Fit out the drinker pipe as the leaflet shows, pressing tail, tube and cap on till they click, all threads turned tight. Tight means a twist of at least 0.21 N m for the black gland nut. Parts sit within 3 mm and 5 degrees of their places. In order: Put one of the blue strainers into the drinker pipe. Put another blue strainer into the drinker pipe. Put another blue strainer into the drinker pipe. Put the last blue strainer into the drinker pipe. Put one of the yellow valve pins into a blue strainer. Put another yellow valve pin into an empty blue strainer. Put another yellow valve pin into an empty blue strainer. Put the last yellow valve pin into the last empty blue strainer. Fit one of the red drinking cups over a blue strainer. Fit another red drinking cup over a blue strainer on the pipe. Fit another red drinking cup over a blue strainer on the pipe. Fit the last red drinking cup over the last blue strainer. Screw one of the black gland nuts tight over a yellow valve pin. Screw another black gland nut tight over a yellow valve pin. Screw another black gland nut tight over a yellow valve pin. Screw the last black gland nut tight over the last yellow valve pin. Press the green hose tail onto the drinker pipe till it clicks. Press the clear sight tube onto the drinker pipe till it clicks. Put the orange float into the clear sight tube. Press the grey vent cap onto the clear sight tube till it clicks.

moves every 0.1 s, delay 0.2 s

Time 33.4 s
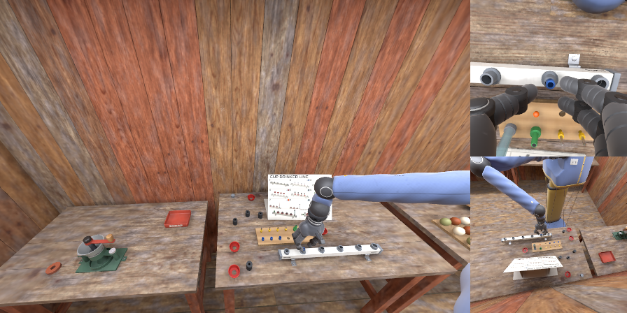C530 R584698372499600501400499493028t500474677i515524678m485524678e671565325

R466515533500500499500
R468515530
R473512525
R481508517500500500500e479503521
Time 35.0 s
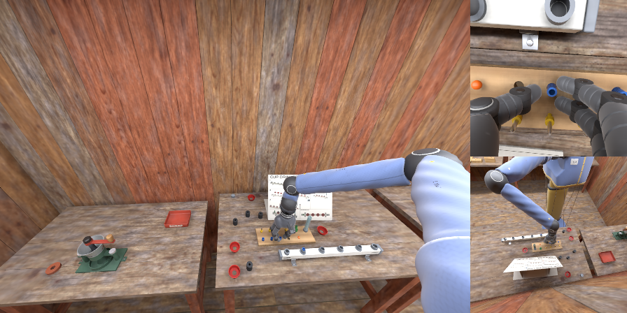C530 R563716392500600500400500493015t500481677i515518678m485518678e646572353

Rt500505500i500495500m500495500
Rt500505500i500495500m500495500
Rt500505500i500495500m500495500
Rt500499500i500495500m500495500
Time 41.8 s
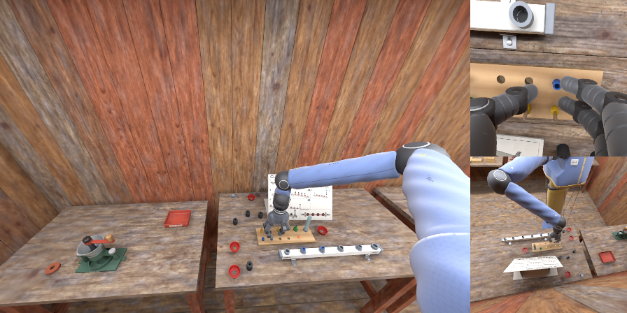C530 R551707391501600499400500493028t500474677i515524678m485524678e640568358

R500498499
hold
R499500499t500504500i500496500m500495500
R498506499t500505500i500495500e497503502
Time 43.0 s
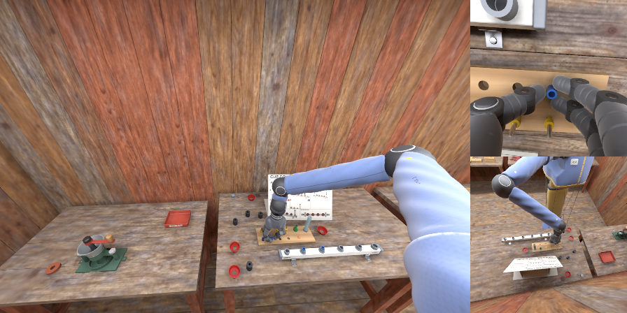C530 R550716391500600500400500493005t500486677i515513678m485514679e636572360

Rt500501500i500498500m500499500
Ri500500499m500497500
Rt500500499
hold
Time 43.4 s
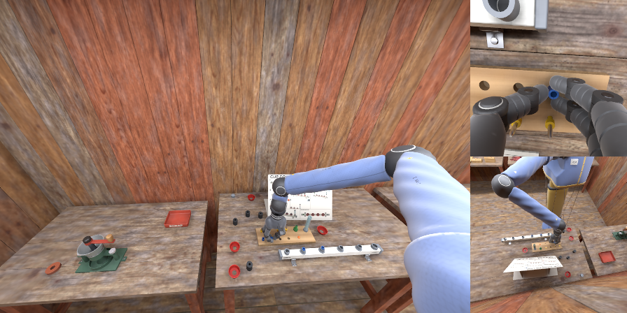C530 R550716391501600500400501493001t500488677i515511679m485514678e636572360

hold
hold
R499493499
R499486499
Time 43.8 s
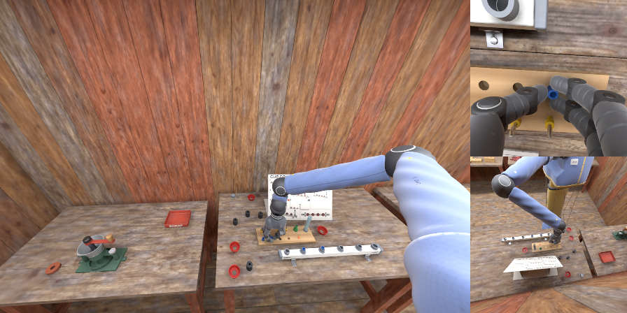C530 R550716391501600500400501493001t500488676i515511678m485512678e636572360

R501480498
R506477497
R520475494
R534473491e533485473
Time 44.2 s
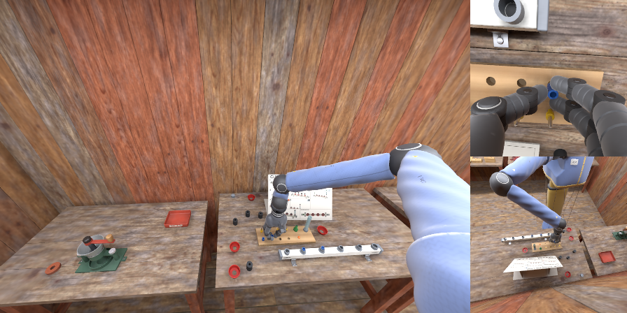C530 R551710391500600500400500493001t500488676i515511678m485512678e638570359

R548477487e541487463
R555483486e544494456
R558488486e543498453
R559491485e541499451
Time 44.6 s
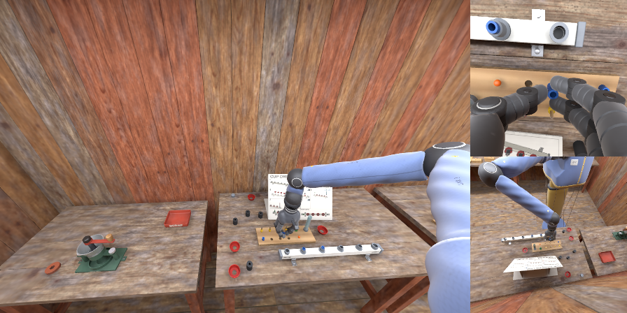C530 R568700388500600500400500493001t500488676i515511678m485512678e651564348

R559491486e538500449
R559490486e536501447
R559491485e532504446
R560491485e530504445
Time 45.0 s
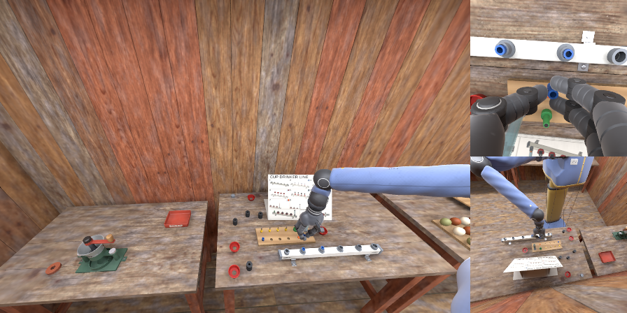C530 R596696382500600500400500493001t500488676i515511678m485512678e673564321

R559491486500500500500e526504447
R558493486
R552498487
R542503489
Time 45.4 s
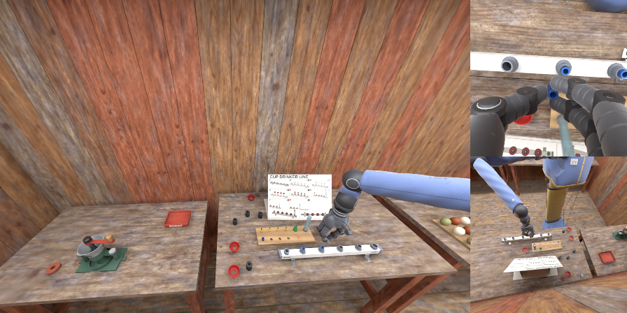C530 R622693377499600500400499493001t500488676i515511678m485512678e684566298

R526508493
R513511496
R504507499
hold
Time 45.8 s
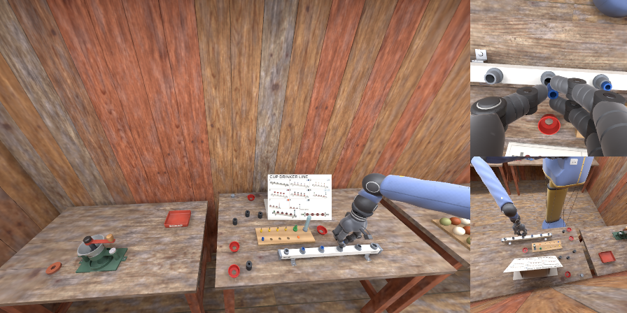C530 R635696374500600500400500493001t500488676i515511678m485512678e687567290

hold
hold
hold
R500499498502500503500
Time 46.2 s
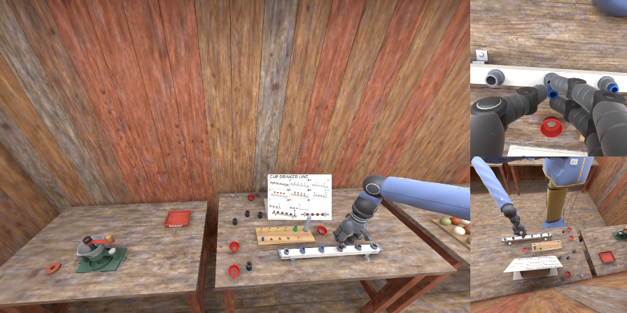C530 R636697374500600500400500493001t500488676i515511678m485512678e687567290

R501500498504500507500
R501502497504500506500
R500505498
R499508499
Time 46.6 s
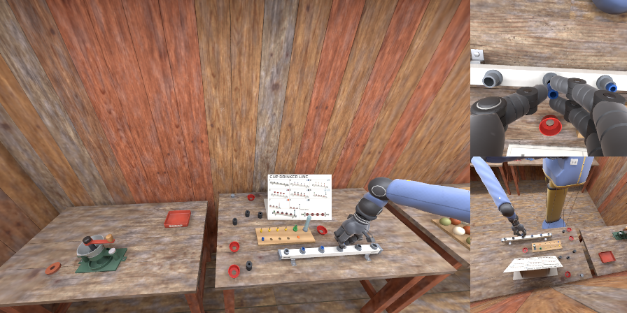C530 R636698374494600503400494493001t500488676i515511678m485512678e689568285

R498510500
R499506499
hold
hold
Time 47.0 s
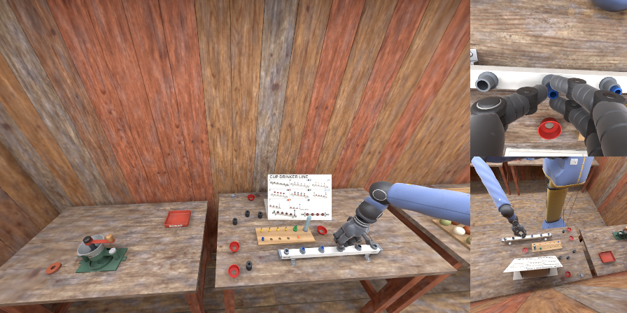C530 R636702374493600504400494493001t500488676i515511678m485512678e689568285

R499498498
hold
Rt500499500i500501500m500501499
Rt500495500i500504500m500504499
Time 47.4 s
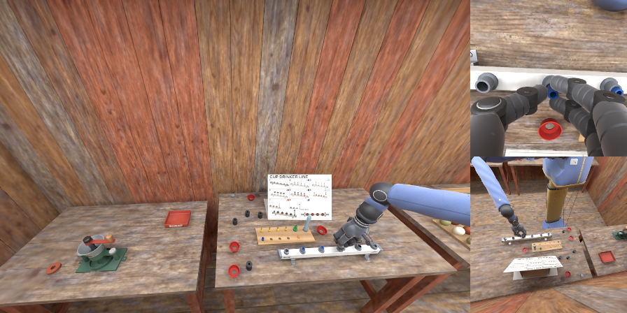C530 R636702374493600504400494493001t500488676i515511678m485512678e689568285

Rt500493500i500506500m500506500
Ri500506500
Ri500505500m500504500
Rm500502500
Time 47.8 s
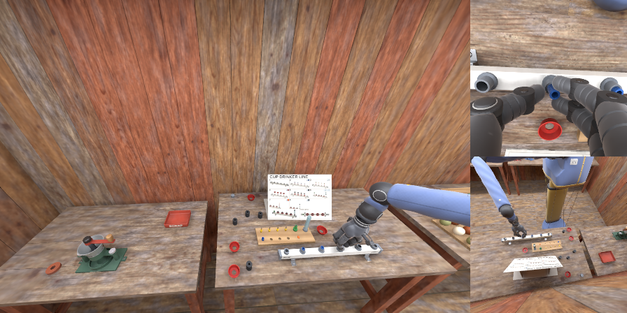C530 R636702374493600504400494492011t500483676i515515678m485516678e689568285

Ri500501500
hold
hold
hold
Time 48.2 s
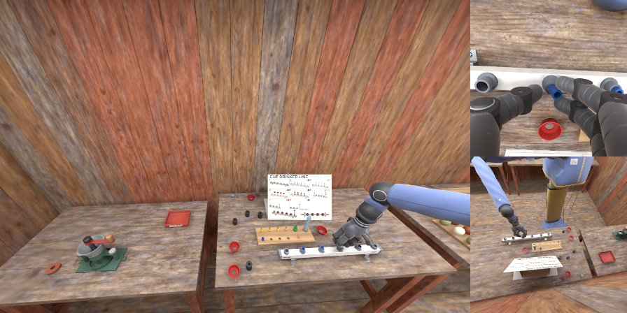C530 R636702374493600504400494492015t500481676i515519678m485519678e689568285

Rm500499500
hold
R499495499t500493500i500506500m500506500
R499490499
R495484499
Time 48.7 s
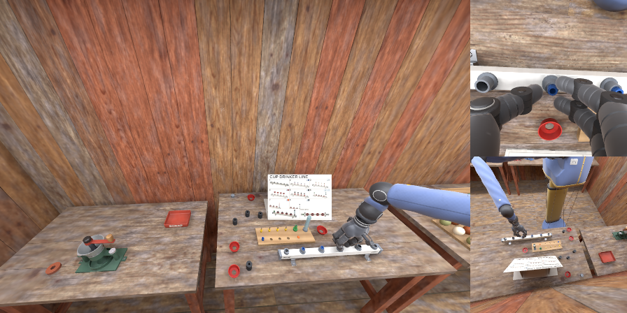C530 R636702374493600504400494492015t500481676i515519678m485518678e689568285

R487481501
R475483504499500499500
R458490507
R445496510499500498500
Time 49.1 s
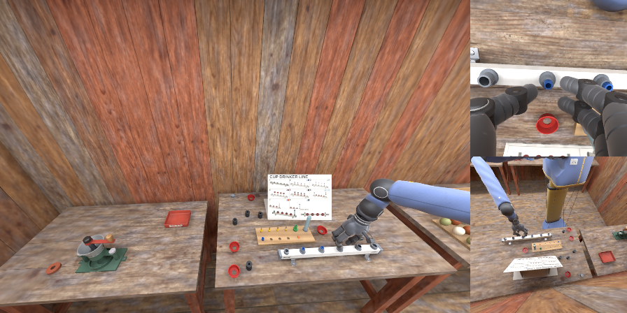C530 R632696375493600504400494493028t500474677i515524678m485524678e688568287

R438501512e481493556
R435504511499500499500e476492560
R434504511499500499500e471493561
R435504510e468496559
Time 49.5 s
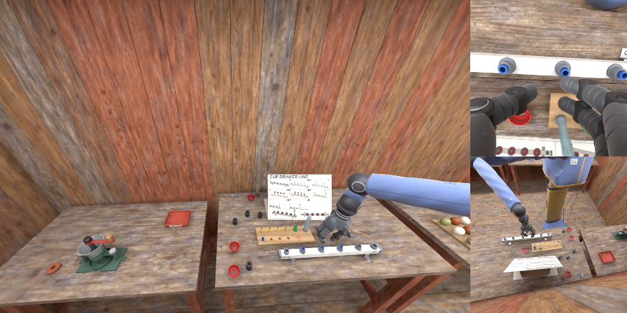C530 R609696379496600503400496493028t500474677i515525678m485524678e680565309

R435504510500500499500e464498559
R435504511500500499500e460500558
R434504511e457501556
R435504511499500499500e453503554
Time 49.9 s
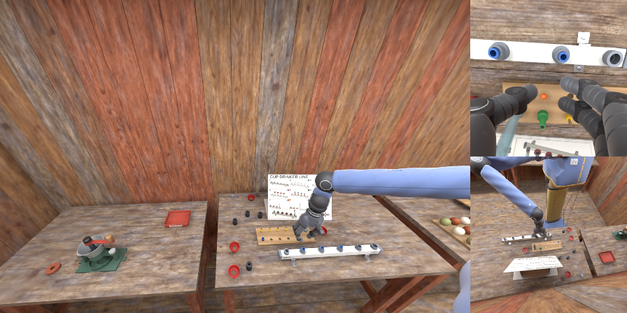C530 R585698383498600502400498493028t500474677i515525678m485524678e668563329

R435505511e450504551
R439507510e450505544
R445511509500500500500
R458514507500500499500
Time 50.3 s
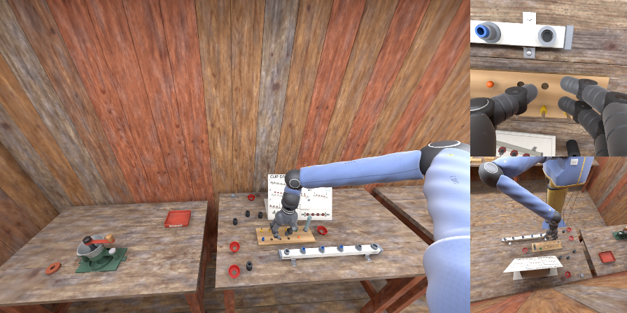C530 R554701388500600501400500493028t500474677i515525678m485524678e641564357

R475514504
R489512500
R497506499
hold
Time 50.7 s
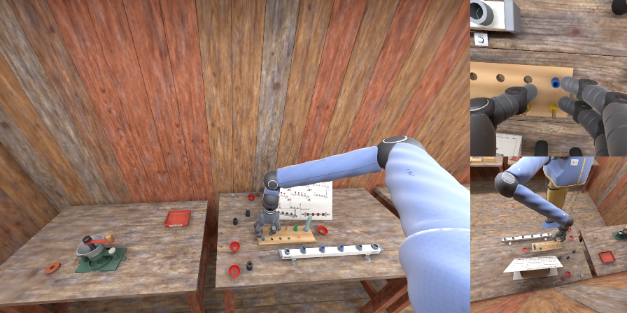C530 R539706390501600500400501493028t500474677i515525678m485524678e630567365

hold
R498505499t500503500i500498500m500497500
R498513499t500505500i500496500m500495500
R499516498
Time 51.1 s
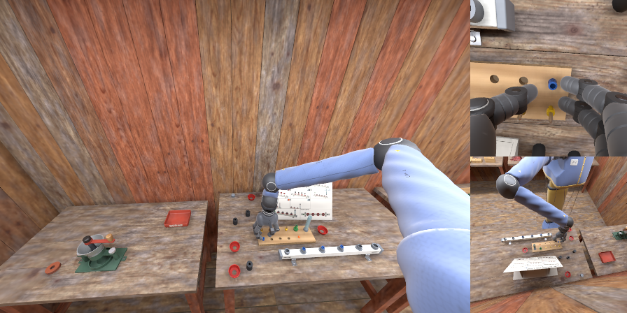C530 R538708390500600501400500493028t500474677i515525678m485524678e628568366

R500514499500500500500t500505500i500496500m500495500
R500508499t500505500i500496500m500495500
Rt500505500i500496500m500495500
Rt500505500i500496500m500495500
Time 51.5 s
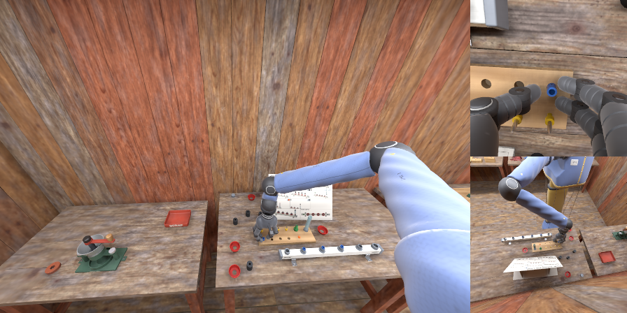C530 R538714390500600500400501493019t500479676i515521678m485520678e627572366

Rt500505500i500496500m500495500
Rt500505500i500496500m500495500
R499499499t500505500i500496500m500495500
Rt500505500i500496500m500495500
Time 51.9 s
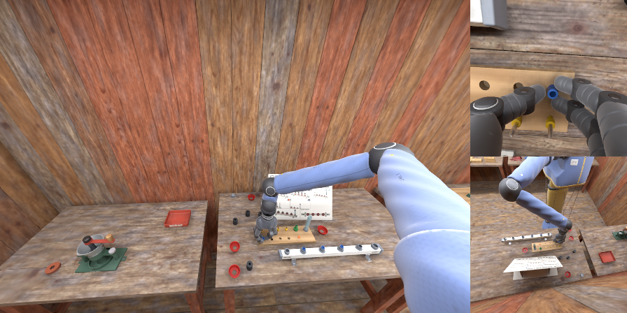C530 R538715390500600500400500493007t500485676i515516678m485514678e627572366

Rt500499500i500496500m500495500
Ri500495500
Ri500495500
Rt500501500i500498500
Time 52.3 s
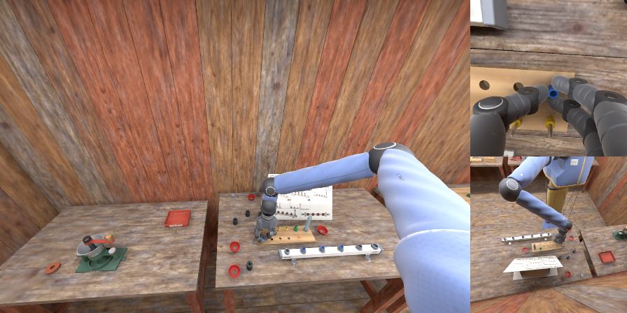C530 R538715390500600500400500493000t500488677i515513678m485509679e627572366

Rt500503499i500500499
hold
hold
hold
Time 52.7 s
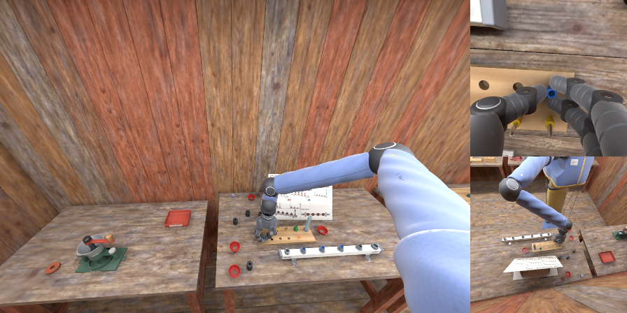C530 R538715390500600500400500493000t500487677i515511678m485508679e627572366

R499493498e500495500
R500486498
R505482498
R514483496
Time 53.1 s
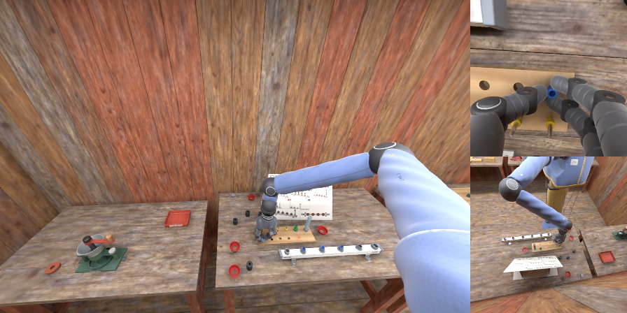C530 R538715390500600500400500493000t500487677i515512678m485508679e627572366

R531484495
R545485493e540490471
R557486491
R561487490
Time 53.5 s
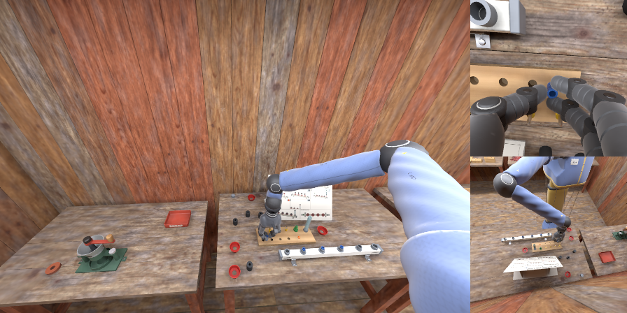C530 R548708389500600501400500493000t500487677i515512678m485508679e640567358

R563487489e547493454
R563487490e545494451
R563487490e541496450
R564486490
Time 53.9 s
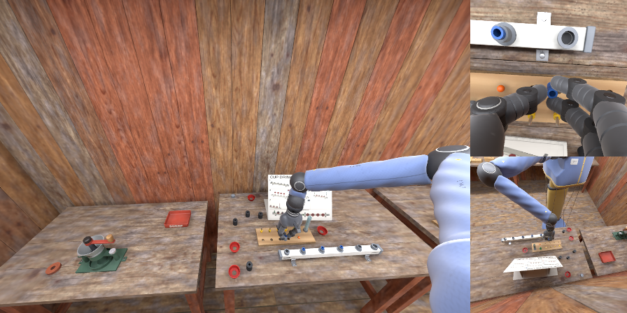C530 R570703386500600501400500493000t500487677i515512678m485508679e655564344

R564487490
R564487490
R563487490
R562487491
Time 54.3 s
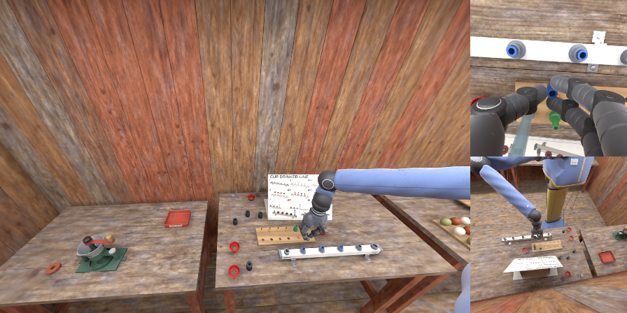C530 R598698383500600501400500493000t500487677i515512678m485508679e673563321

R563487490
R563487490
R564489490
R562492491
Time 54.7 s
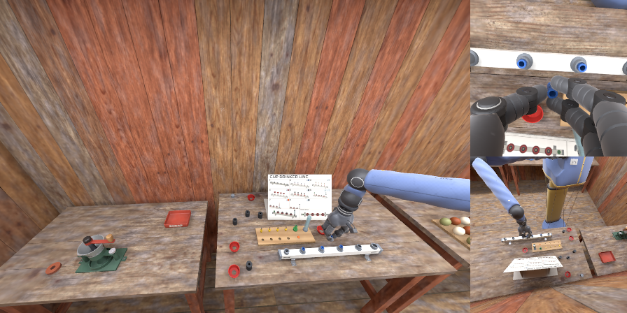C530 R629692380500600501400500493000t500487677i515512678m485508679e686566293

R554501492
R543509494e503506483
R527514495
R512514498
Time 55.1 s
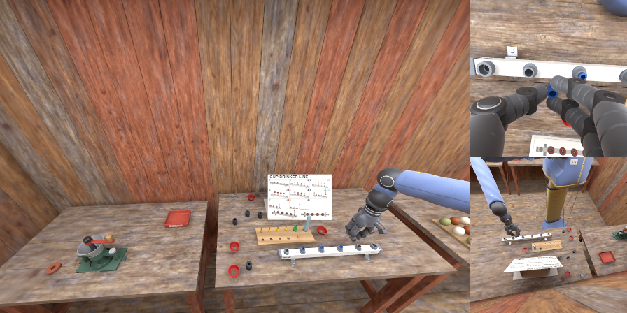C530 R654691377500600500400500493000t500487677i515512678m485508679e690568281

R503509498
hold
R499498498500500500500
hold
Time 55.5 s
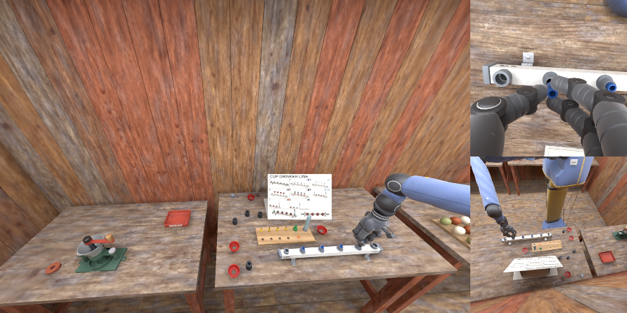C530 R660696376500600500400500493000t500487677i515512678m485508679e690568280

hold
R500501499502500502500
R500504499503500503500
R501506497
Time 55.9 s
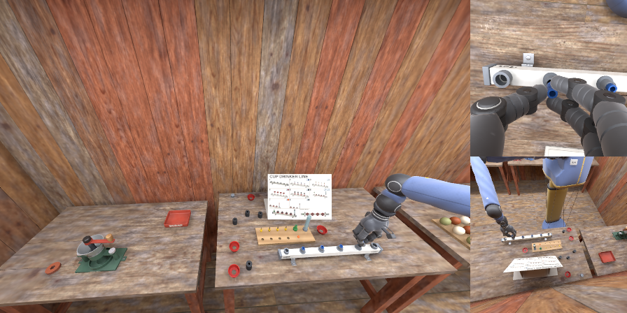C530 R660696376500600500400500493000t500487677i515512678m485508679e690568280

R499507498
R499507499
R499505499
R499502499
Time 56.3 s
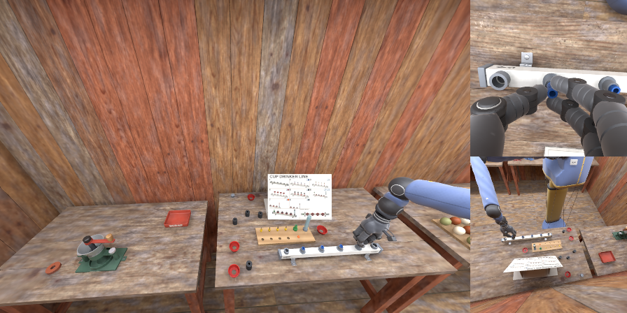C530 R660700376498600502400498493000t500487677i515512678m485508679e690569279

hold
R499498498
hold
hold
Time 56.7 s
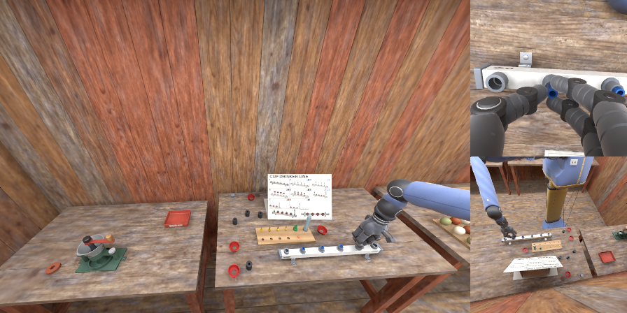C530 R660701376498600502400498493000t500487677i515512678m485508679e690569279

hold
Rt500501500m500500499
Rt500498500i500502500m500504499
Rt500494500i500505500m500509500
Rt500494500i500506500m500509500
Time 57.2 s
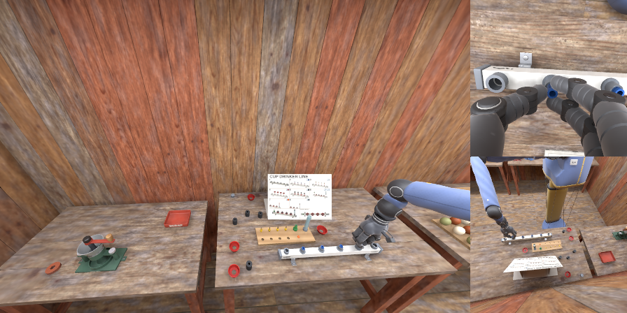C530 R660701376498600502400498493000t500487677i515512678m485508678e690569279

Rt500495500i500506500m500509500
Rm500506500
Ri500502500m500503500
Ri500499500m500499500
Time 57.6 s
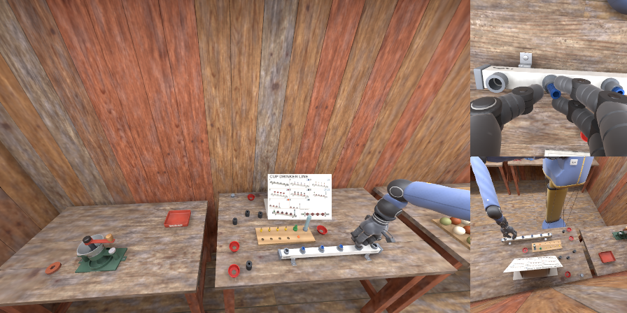C530 R660701376498600502400498493013t500481677i515517678m485517678e690569279

Ri500499500
hold
hold
R499492499t500494500i500506500m500506500
